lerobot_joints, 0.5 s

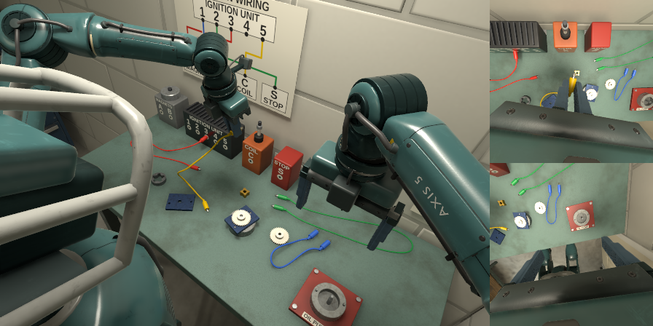R joints 152 45 -119 106 -46 98 -127, 360 -210 286, 0 0 -100, 0 -100 0, 110. L joints 139 24 -124 93 124 -70 40, 498 104 224, 26 -6 -96, -24 -97 -1, 11. Torso joints 326. Base. Camera 56 -249 665, 58 42 -70, 61 -80 3
{"right_j1.pos": 151.5, "right_j2.pos": 45.1, "right_j3.pos": -118.9, "right_j4.pos": 105.8, "right_j5.pos": -46.5, "right_j6.pos": 97.6, "right_j7.pos": -127.3, "right_grip.pos": 100, "left_j1.pos": 139.4, "left_j2.pos": 24.1, "left_j3.pos": -124.1, "left_j4.pos": 93.0, "left_j5.pos": 123.5, "left_j6.pos": -70.0, "left_j7.pos": 40.4, "left_grip.pos": 10, "t1.pos": 326.4, "forward.pos": 0.0, "left.pos": 0.0, "turn_left.pos": 0.0}

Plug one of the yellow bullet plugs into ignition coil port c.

{"right_j1.pos": 151.4, "right_j2.pos": 45.1, "right_j3.pos": -118.9, "right_j4.pos": 105.9, "right_j5.pos": -46.6, "right_j6.pos": 97.5, "right_j7.pos": -127.3, "right_grip.pos": 100, "left_j1.pos": 123.9, "left_j2.pos": 22.8, "left_j3.pos": -126.0, "left_j4.pos": 96.3, "left_j5.pos": 105.7, "left_j6.pos": -60.5, "left_j7.pos": 62.1, "left_grip.pos": 0, "t1.pos": 327.5, "forward.pos": 0.1, "left.pos": 0.0, "turn_left.pos": 0.0}
